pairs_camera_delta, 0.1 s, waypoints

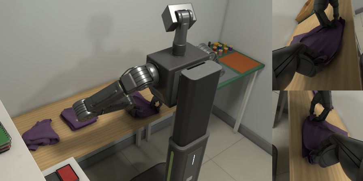R 128 114 1825, -4 81 59, -99 -9 6, 2, tips 14 36 102, 17 49 104, 4 52 104, -11 49 102, -23 51 92. L -14 151 1765, -3 81 59, -24 57 -79, 5, tips 13 -36 102, 18 -52 104, 3 -54 104, -11 -53 102, -24 -54 92. Base. Camera 1181, 3 -81 -59

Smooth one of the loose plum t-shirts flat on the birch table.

R: position x=+0 y=+1 z=+0 rotation rx=+0.0 ry=+0.2 rz=+0.2 grip=+4 thumb thumb_x=-1 thumb_y=-4 thumb_z=+1 index index_x=+0 index_y=-1 index_z=+0 middle middle_x=+0 middle_y=+1 middle_z=+1 ring ring_x=+0 ring_y=-2 ring_z=+0 little little_x=+0 little_y=-2 little_z=+0 | L: position x=+0 y=+0 z=+1 rotation rx=+0.0 ry=-0.4 rz=-0.3 grip=-5 thumb thumb_x=+1 thumb_y=-5 thumb_z=-1 index index_x=+0 index_y=+3 index_z=-1 middle middle_x=+0 middle_y=+3 middle_z=+0 ring ring_x=+0 ring_y=+2 ring_z=+0 little little_x=+0 little_y=+2 little_z=+0 | base forward=+0 left=+0 turn_left=+0.0
